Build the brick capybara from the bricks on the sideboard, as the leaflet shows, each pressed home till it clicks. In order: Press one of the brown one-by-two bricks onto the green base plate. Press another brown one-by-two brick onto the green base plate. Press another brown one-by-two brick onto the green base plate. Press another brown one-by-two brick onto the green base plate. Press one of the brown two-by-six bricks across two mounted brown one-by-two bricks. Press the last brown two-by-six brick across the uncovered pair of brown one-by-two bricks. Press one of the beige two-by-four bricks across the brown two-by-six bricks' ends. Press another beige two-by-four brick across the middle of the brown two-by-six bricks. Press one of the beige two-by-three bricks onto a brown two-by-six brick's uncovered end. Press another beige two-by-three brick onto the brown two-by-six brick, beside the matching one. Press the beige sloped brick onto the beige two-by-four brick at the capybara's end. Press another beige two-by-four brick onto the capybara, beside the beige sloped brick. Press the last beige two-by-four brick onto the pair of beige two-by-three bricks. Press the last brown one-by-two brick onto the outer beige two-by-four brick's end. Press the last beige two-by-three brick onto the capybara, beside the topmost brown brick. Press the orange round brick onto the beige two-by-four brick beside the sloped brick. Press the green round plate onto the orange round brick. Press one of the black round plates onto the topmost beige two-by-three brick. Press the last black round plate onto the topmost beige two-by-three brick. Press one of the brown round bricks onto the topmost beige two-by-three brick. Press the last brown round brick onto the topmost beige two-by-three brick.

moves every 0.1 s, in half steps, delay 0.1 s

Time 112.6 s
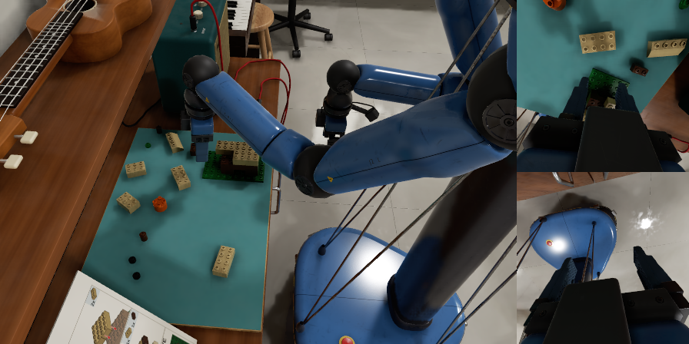C549 R555695442500600500507500600094e635638436 L467683421492600500478499597045e531634369

L456524471502480498500
L476518484500488498500
L491508493
L496502497
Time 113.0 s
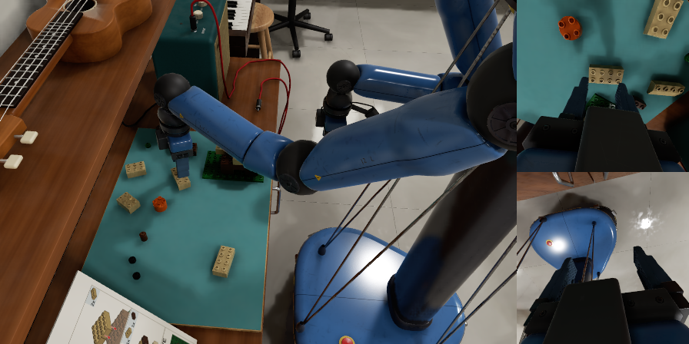C549 R555695442500600500507500600094e635638436 L459687416494600500465498594045e526631368

L500500500
hold
hold
hold
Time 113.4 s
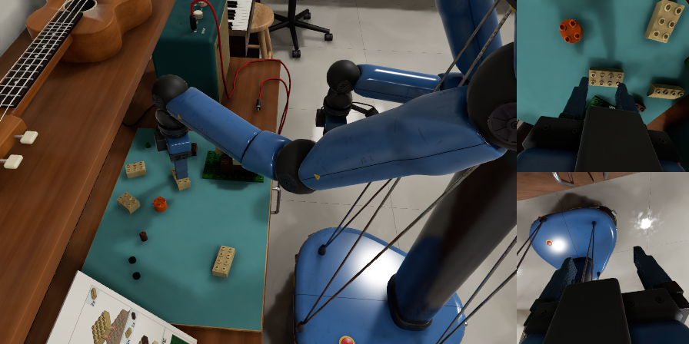C549 R555695442500600500507500600094e635638436 L458688415494600500465498593045e526631368

R500500500
R500506500
R500514500e500514500 L500498500e500512500
R500520500e500524500 Le500522502
R500524500e500530500 Le498528502
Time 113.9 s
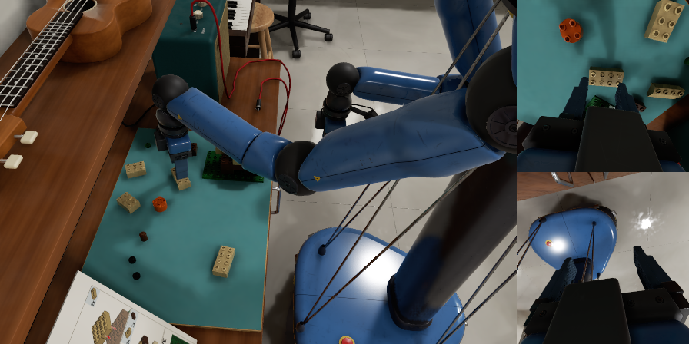C549 R555698442500600500507500600094e635638436 L458688415494600500465498594045e526632368

R500528500e500532500 Le498528502
R500534500e500536500 L500498500e497532504
R500536500e500538500 Le495534503
R500538500e500540502 Le495534503
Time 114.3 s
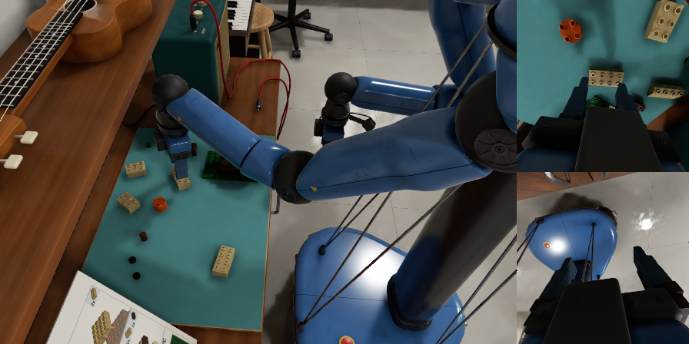C549 R555705442500600500507500600094e635646436 L458687415494600500465498594045e526639368

R500540500e500540502 Le495534505
R500540500e500540500 Le493532505
R500538500e500538500 Le493532505
R500534500e500536500 L500500500e493528505
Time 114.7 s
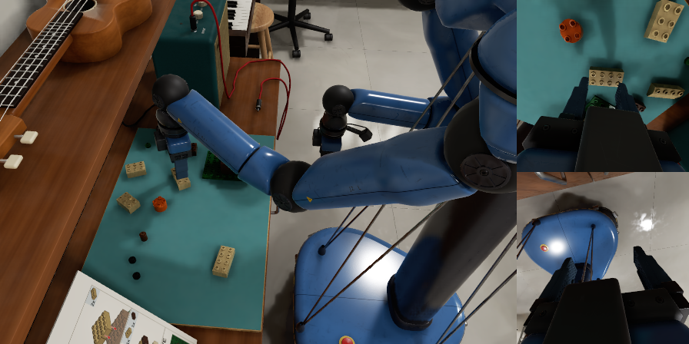C549 R555714442500600500507500600094e635655436 L458687415494600500465498594045e525646369

R500530500e500530500 Le495524505
R500524500e500526500 Le495520503
R500520500e500520500 Le495516503
R500514500e500514500 L500502500
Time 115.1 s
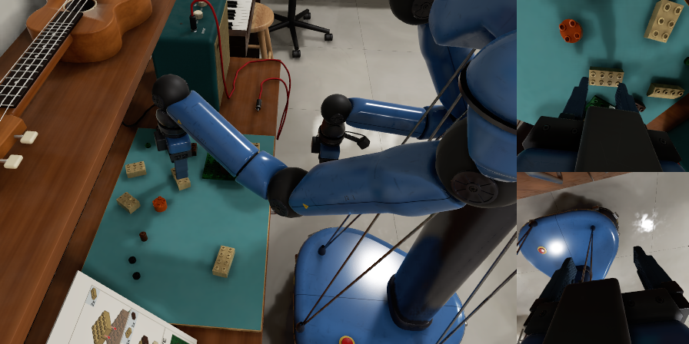C549 R555720442500600500507500600094e635662436 L458687415494600500465498594045e524652370

hold
hold
L493500495500496500500
L480502487500490498500
